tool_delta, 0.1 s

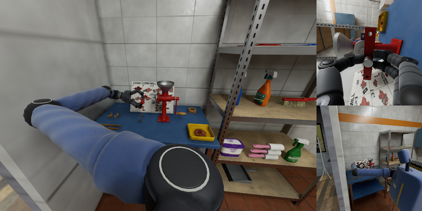R -116 364 874, 99 12 -12, -12 99 2, 18, tips 0 -23 158, 15 18 160, -15 18 160. Base. Head -75 25. Camera 551, 0 43 90, 100 0 0

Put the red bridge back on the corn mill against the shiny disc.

R487484527514497499485t500510495i500491496m500491496 B500500500 E500500
